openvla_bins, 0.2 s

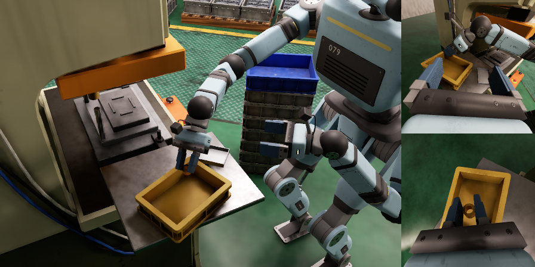R -43 96 1081, -25 97 -9, -93 -21 30, 25. L 182 10 1047, -96 -11 24, 26 -58 77, 94. Camera 1940, 0 -76 -65

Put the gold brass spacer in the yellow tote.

121 149 120 129 122 128 2 128 128 128 128 128 128 255
